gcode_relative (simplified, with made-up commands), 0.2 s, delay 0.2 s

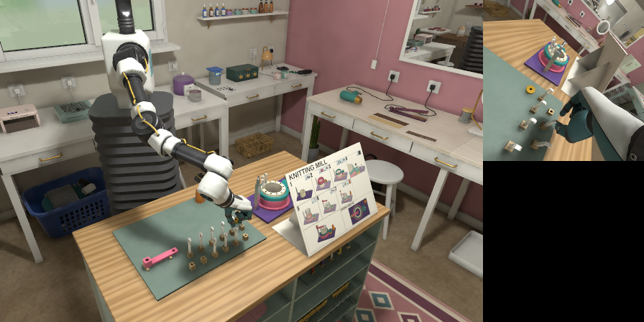R 357 -637 914, 1 0 -100, 87 50 0, 5, tips 15 33 124, 15 62 126, 7 44 75, -10 40 66, -21 39 60. Base. Camera 224 -1509 1672, 14 85 -51, 99 -15 2

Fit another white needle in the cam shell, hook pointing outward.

G91 G1 X-0.4 Y0.3 Z-3.0
